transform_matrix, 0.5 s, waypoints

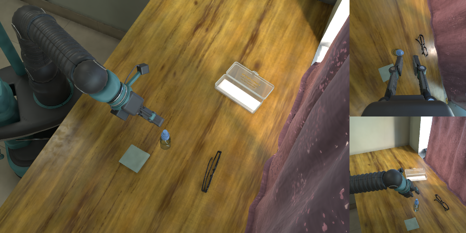R 373 -548 172, 57 -24 -79, 39 -77 51, 25. Camera 251 -1048 1098, 17 46 -87, 95 -32 1
matrix: 0.726 0.389 0.567 0.373 0.597 -0.767 -0.237 -0.548 0.343 0.511 -0.789 0.172; gripper: 0.025

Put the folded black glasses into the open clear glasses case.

matrix: 0.318 0.368 0.873 0.407 0.898 -0.413 -0.153 -0.669 0.304 0.833 -0.462 0.099
